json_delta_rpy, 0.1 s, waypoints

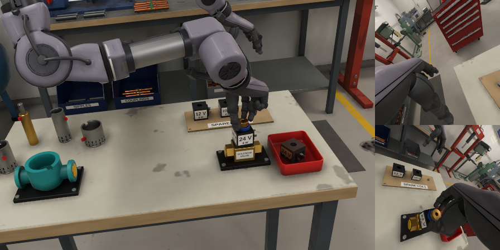R 468 -340 118, 0 -2 -100, 78 63 -1, 36, tips 15 21 124, 23 72 125, 5 72 126, -11 40 66, -27 38 59. L 623 1 134, 0 0 -100, -100 0 0, 96, tips 15 12 123, 26 -105 124, 5 -106 125, -16 -106 122, -40 -102 103. Camera 156 -1024 589, 21 82 -54, 95 -30 -8

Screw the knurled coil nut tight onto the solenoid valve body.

{"right": {"position": {"x": 0.0, "y": 0.4, "z": 0.9}, "rotation": {"roll": 0.5, "pitch": 0.4, "yaw": 51.9}, "thumb": {"thumb_x": 0.4, "thumb_y": -0.2, "thumb_z": 0.0}, "index": {"index_x": -0.4, "index_y": 0.0, "index_z": 0.0}, "middle": {"middle_x": 0.0, "middle_y": -0.1, "middle_z": 0.0}, "ring": {"ring_x": -0.2, "ring_y": 0.1, "ring_z": -0.9}, "little": {"little_x": -0.3, "little_y": -0.1, "little_z": 0.1}}, "left": {"position": {"x": -0.1, "y": 0.1, "z": 0.0}, "rotation": {"roll": 0.0, "pitch": 0.1, "yaw": 0.0}}}
